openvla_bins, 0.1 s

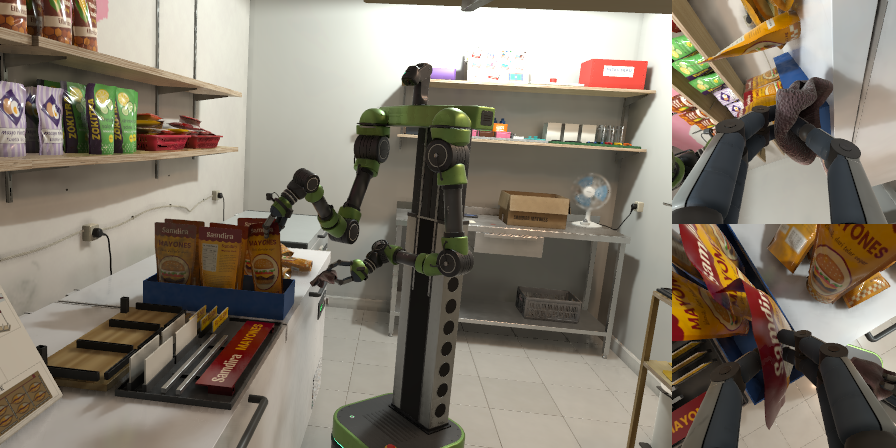R -240 35 1913, -43 81 40, 55 -11 83, 0, tips 0 -12 147, 12 1 145, -12 1 146. L -24 189 2069, -98 4 -20, 10 96 -26, 0, tips 0 11 145, 12 -7 147, -12 -5 147. Base. Camera 1477, 6 -98 -17

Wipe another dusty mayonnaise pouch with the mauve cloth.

128 128 128 128 128 128 0 128 128 128 128 128 128 128 128 128 128 128 128 128 128 128 0 128 128 128 128 128 128 128 128 128 128 128 128
